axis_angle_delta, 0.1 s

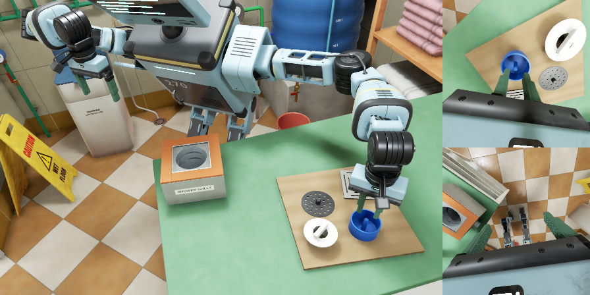R 420 -101 266, 0 0 -100, 0 -100 0, 110. L 425 697 94, 1 1 -100, -9 -100 -1, 28. Base. Camera 986 644 784, -63 -38 -68, -44 89 -10

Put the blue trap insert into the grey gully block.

left position: 0.1 0.0 -0.3
